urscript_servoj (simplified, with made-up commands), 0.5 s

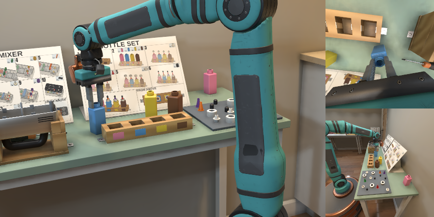R joints -12 0 106 0 74 15, 635 118 104, 0 0 -100, 6 100 0, 26. Camera -494 848 506, 70 -64 -31, -68 -73 -4
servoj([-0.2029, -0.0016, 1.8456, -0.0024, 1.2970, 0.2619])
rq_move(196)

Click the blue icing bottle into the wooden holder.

servoj([-0.1990, -0.0288, 1.7688, -0.0102, 1.4045, 0.2854])
rq_move(255)
